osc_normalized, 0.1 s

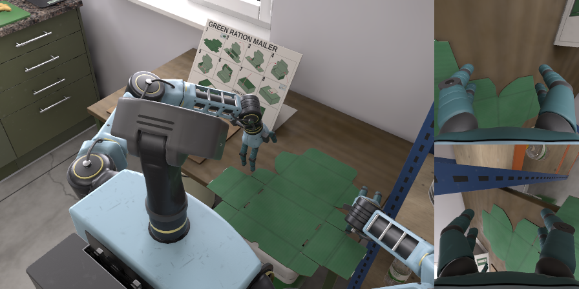R 589 -193 931, 69 13 -72, -70 -13 -70, 107, tips 19 -60 132, 19 63 131, -19 65 131, -19 -61 132. L 627 181 910, 33 -3 -94, 94 0 33, 105, tips 19 60 132, 19 -61 132, -19 -64 131, -19 61 132. Base. Camera -209 -310 1815, 58 46 -68, 63 -77 1

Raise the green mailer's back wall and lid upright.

[-0.125, 0.081, -0.026, -0.014, 0.142, -0.035, -0.60, 0.000, 0.019, -0.004, 0.000, -0.021, -0.005, 0.000, -0.020, 0.000, 0.000, 0.020, -0.004, 0.015, -0.005, 0.002, -0.137, 0.092, 0.151, -0.57, 0.000, -0.028, 0.000, 0.000, 0.021, -0.001, 0.000, 0.025, 0.003, 0.000, -0.020, 0.000, 0.000, 0.000, 0.000]
